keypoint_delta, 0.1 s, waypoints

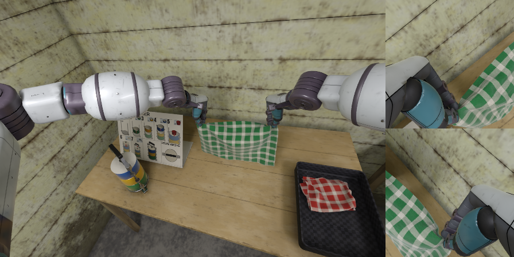R 242 550 543, -1 100 1, -8 -1 100, 0, tips 19 47 154, 30 60 154, 3 61 154. L -47 551 606, 0 100 0, -45 0 -89, 0, tips 22 -41 153, 30 -59 154, 9 -57 153. Base. Camera 858, -11 70 71, 99 15 0

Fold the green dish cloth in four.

R508484491500499497501500497t509544478i497473486m504486492 L495484500498501494502501502t505459482i498524487m498511493 B500500499
